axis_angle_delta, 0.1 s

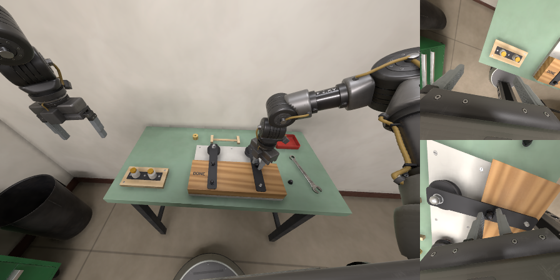R 490 -249 937, 0 0 -100, -92 -40 0, 27. L 504 383 1145, 0 0 -100, 0 -100 0, 110. Base. Camera 132 -6 1455, 71 -5 -70, -7 -100 0

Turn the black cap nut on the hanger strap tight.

right position: 0.0 0.1 0.1; rotation: 0.00 0.00 1.00 7.0; gripper: 0.9
left position: 0.0 0.0 0.0
base: 0.0 0.0 0.0
